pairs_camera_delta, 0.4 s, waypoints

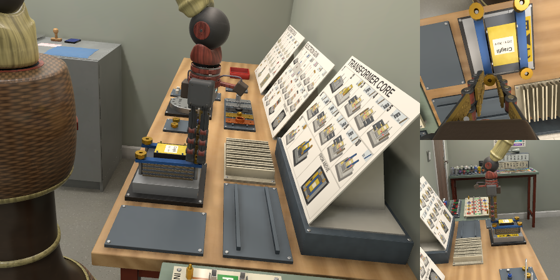R -28 26 897, -10 90 42, 17 -40 90, 24. Base. Camera 498, 9 -91 -41

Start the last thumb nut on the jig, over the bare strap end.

position x=+1 y=+0 z=+0 rotation rx=-0.6 ry=+2.7 rz=+0.9 grip=+15 | base forward=+0 left=+0 turn_left=+0.0
